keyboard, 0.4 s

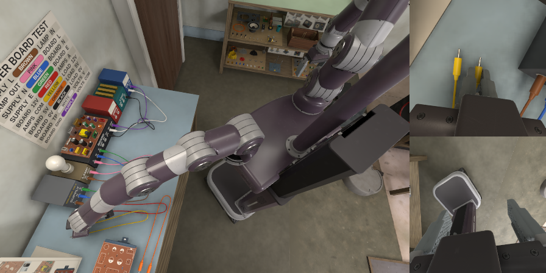R 513 646 671, 0 100 0, 97 0 24, 94. L -469 853 12, -49 87 -8, -16 0 99, 11. Base. Camera 872, 3 90 44, 100 -4 0

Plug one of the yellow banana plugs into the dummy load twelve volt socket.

L> d3 r3 w3 x11
